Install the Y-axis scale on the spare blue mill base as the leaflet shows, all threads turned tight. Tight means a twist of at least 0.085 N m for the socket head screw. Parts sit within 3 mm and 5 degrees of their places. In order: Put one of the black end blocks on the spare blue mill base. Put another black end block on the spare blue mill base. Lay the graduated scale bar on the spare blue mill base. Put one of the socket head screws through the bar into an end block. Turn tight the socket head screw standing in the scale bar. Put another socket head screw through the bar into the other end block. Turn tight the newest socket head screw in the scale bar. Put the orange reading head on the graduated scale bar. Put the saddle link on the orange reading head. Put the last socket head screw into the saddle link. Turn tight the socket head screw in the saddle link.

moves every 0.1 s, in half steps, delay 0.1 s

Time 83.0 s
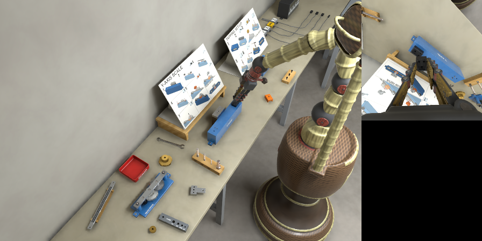C549 R559822575469594516510520402029e656695527

R415502405494434495500
R415506407490434499500
R417508407486436501500
R424518414478438500500
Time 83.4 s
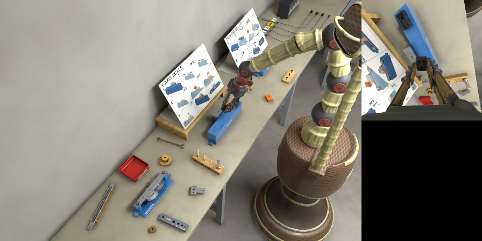C549 R542823557470595500552516416029e644696530

R435528423474444499500
R457540449472460499500
R479542474476478498500
R495536491484490498500
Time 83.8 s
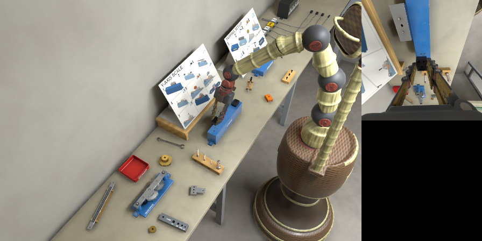C549 R529829542476594475579504439029e627701535

R502528496
R504516498
hold
hold
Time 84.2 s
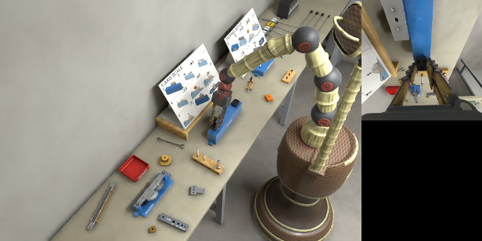C549 R528836541478592467582499442029e620705538

hold
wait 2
R502496502
hold
hold
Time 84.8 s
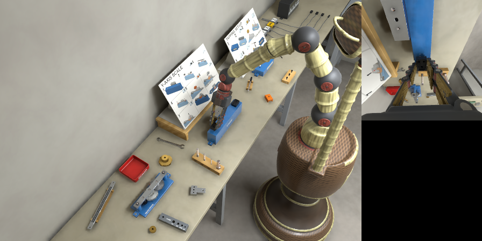C549 R527836541478592467582499442029e620705538

R504496500
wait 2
R504500496
R505506494
R505514494
